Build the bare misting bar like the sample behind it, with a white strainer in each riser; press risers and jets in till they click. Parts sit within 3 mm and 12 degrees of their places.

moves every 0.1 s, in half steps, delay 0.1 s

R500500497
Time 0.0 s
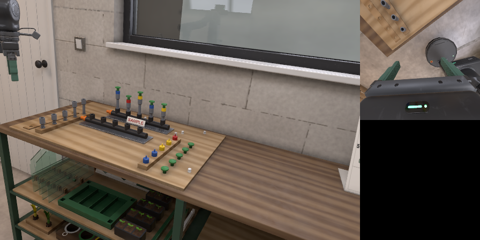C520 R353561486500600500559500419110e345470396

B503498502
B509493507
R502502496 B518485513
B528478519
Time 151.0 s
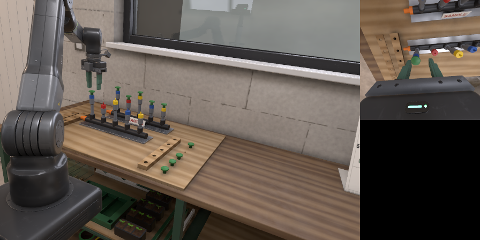C520 R409579547500600500591500459046e407486461

R606500463
R608508462
R605512461
R605514461
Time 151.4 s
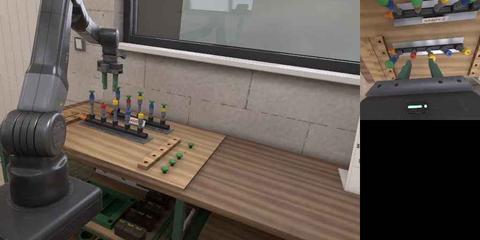C520 R431579540500600500591500459046e416482457

R605518461
R606520463
R604522463
R601524462
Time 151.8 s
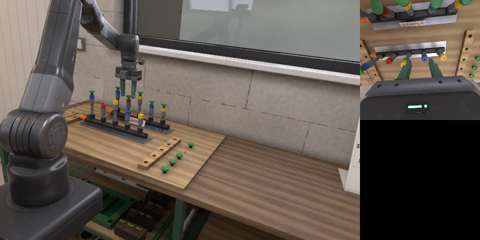C520 R453583532500600500591500459046e425482455

R601528462
R602530464
R602530464
R600532465
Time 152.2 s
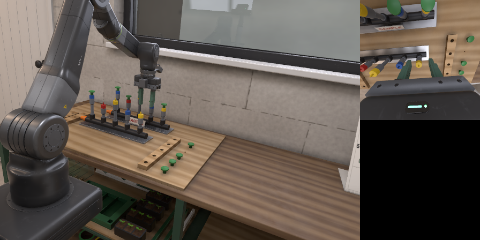C520 R475589525500600500591500459046e435484456

R598536464
R598540464
R597544466
R595548467
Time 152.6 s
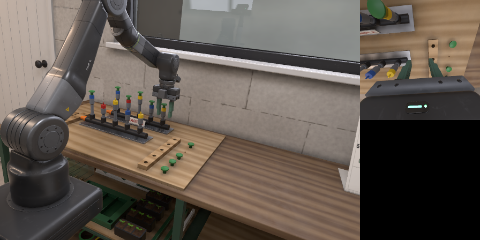C520 R497597518500600500591500459046e447488458

R590552467
R587556468
R573556472
R558552478
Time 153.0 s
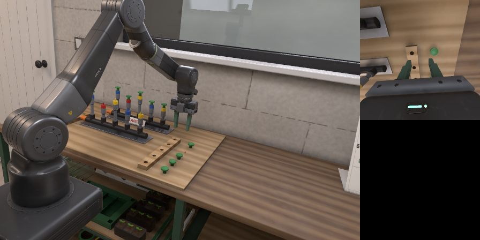C520 R517609511500600500591500459046e460496461

R540538486
R522524491
R507510495
hold
